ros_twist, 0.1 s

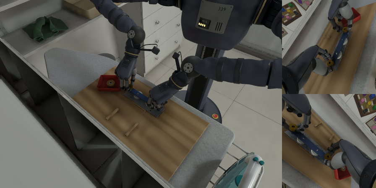R 444 -219 936, -1 1 -100, 100 -1 -1, 18, tips 15 30 124, 23 64 125, 5 63 125, -10 43 56, -22 42 51. L 471 -57 936, 1 1 -100, -68 73 0, 18, tips 15 -30 124, 24 -63 125, 6 -63 125, -10 -42 57, -22 -42 51. Base. Camera 859 129 1536, -52 -36 -78, -52 85 -5

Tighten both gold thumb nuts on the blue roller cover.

right_twist: {linear: {x: 0.000, y: 0.000, z: 0.000}, angular: {x: -0.04, y: -0.04, z: -1.29}}
right_gripper: {position: 0.003}
right_thumb: {thumb_x: 0.000, thumb_y: 0.000, thumb_z: 0.000}
right_index: {index_x: 0.000, index_y: 0.000, index_z: 0.000}
right_middle: {middle_x: 0.000, middle_y: 0.000, middle_z: 0.000}
right_ring: {ring_x: 0.000, ring_y: 0.000, ring_z: 0.000}
right_little: {little_x: 0.000, little_y: 0.000, little_z: 0.000}
left_twist: {linear: {x: 0.000, y: 0.000, z: 0.000}, angular: {x: 0.00, y: -0.03, z: -1.25}}
left_gripper: {position: 0.003}
left_thumb: {thumb_x: 0.000, thumb_y: 0.000, thumb_z: 0.000}
left_index: {index_x: 0.000, index_y: 0.000, index_z: 0.000}
left_middle: {middle_x: 0.000, middle_y: 0.000, middle_z: 0.000}
left_ring: {ring_x: 0.000, ring_y: 0.000, ring_z: 0.000}
left_little: {little_x: 0.000, little_y: 0.000, little_z: 0.000}
cmd_vel: {linear: {x: 0.000, y: 0.000}, angular: {z: 0.00}}
